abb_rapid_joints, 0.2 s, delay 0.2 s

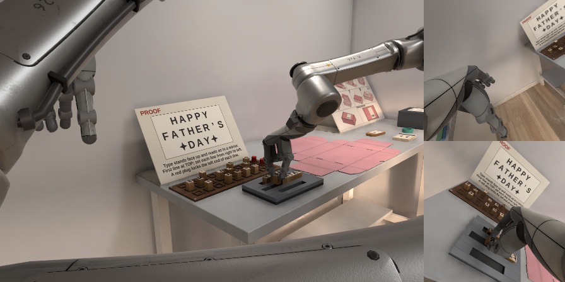R joints 93 64 -88 104 -115 65 -105, 644 -187 51, 0 0 -100, 99 -10 0, 2, tips 17 38 134, 19 64 135, 7 49 68, -11 46 60. L joints 61 71 -17 122 76 -106 54, 585 336 280, 0 0 -100, -100 0 0, 104, tips 9 10 133, 25 -112 135, 6 -113 135, -11 -113 131. Torso joints 556. Base. Camera 142 495 364, 72 -65 -25, -68 -73 -5
T_ROB_R: MoveAbsJ [92.5,63.5,-88.0,104.5,-114.7,65.0,-104.8], vmax, fine, tool0;
T_ROB_R: g_MoveTo 2.1;
T_ROB_R: Set_thumb [16.5,38.2,133.8];
T_ROB_R: Set_index [19.1,64.4,135.1];
T_ROB_R: Set_middle [7.1,48.6,68.0];
T_ROB_R: Set_ring [-10.7,46.4,60.0];
T_ROB_L: MoveAbsJ [60.7,70.8,-16.7,122.1,75.9,-105.8,53.6], vmax, fine, tool0;
T_ROB_L: g_MoveTo 103.7;
T_ROB_L: Set_thumb [8.8,9.9,133.1];
T_ROB_L: Set_index [24.9,-112.5,134.8];
T_ROB_L: Set_middle [6.5,-112.6,135.3];
T_ROB_L: Set_ring [-11.4,-113.3,131.3];
Set_torso [555.7];
Set_base [0.0,0.0,0.0];

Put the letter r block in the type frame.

T_ROB_R: MoveAbsJ [92.5,62.0,-88.4,102.6,-113.7,67.5,-103.0], vmax, fine, tool0;
T_ROB_R: g_MoveTo 0.1;
T_ROB_R: Set_thumb [18.3,57.5,126.1];
T_ROB_R: Set_index [20.5,45.3,127.1];
T_ROB_R: Set_middle [7.0,48.7,68.0];
T_ROB_R: Set_ring [-10.7,46.2,60.3];
